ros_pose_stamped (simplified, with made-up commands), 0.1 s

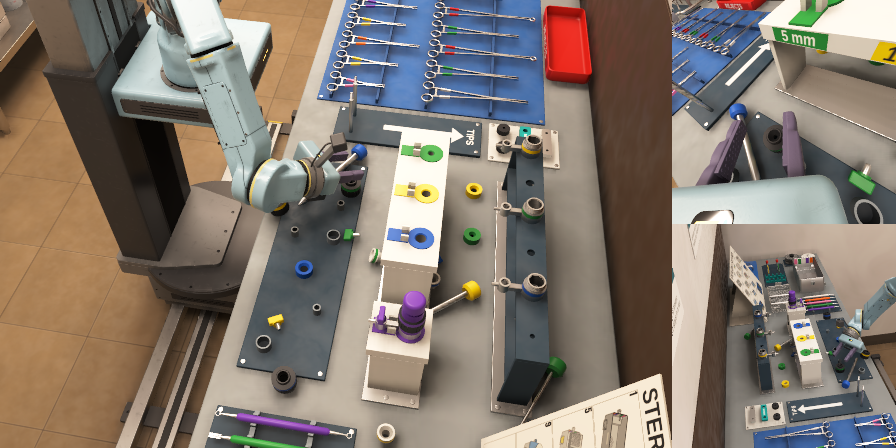R 483 -345 71, 71 60 -38, 65 -76 0, 44. Base. Camera 596 -1146 917, -11 62 -77, 98 18 0
pose: {position: {x: 0.4827, y: -0.3454, z: 0.0706}, orientation: {x: -0.779, y: -0.284, z: -0.524, w: 0.194}}
gripper: {position: 0.0442}
base: {forward: 0.0000, left: 0.0000, turn_left: 0.000}

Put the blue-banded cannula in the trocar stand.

pose: {position: {x: 0.4827, y: -0.3454, z: 0.0701}, orientation: {x: -0.779, y: -0.284, z: -0.525, w: 0.194}}
base: {forward: 0.0000, left: -0.0026, turn_left: 0.000}
